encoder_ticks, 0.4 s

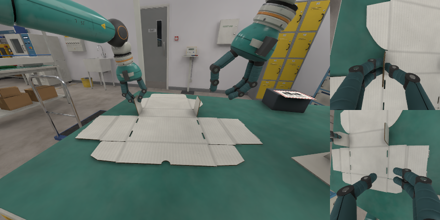R joints 120 67 -115 105 -70 41 -40, 520 -159 148, 21 30 -93, 4 -95 -30, 36, tips 0 -27 145, 12 26 146, -12 26 147. L joints 92 33 -76 49 -92 67 -56, 671 113 62, 20 -14 -97, -4 -99 14, 0, tips 0 5 145, 12 -9 146, -12 -9 146. Torso joints 462. Base. Head 0 26. Camera 199 0 240, 90 0 -43, 0 -100 0
3417,2814,735,3246,1255,2510,1595,36,0,-27,145,12,26,146,-12,26,147,3095,2427,1187,2610,1006,2815,1405,0,0,5,145,12,-9,146,-12,-9,146,462,0,0,2048,2047,2341

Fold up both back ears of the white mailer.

3419,2812,733,3248,1251,2509,1602,36,0,-27,146,12,25,147,-12,26,147,3093,2432,1188,2616,1006,2814,1407,0,0,-14,133,12,7,139,-12,8,138,462,-6,10,2039,2047,2341
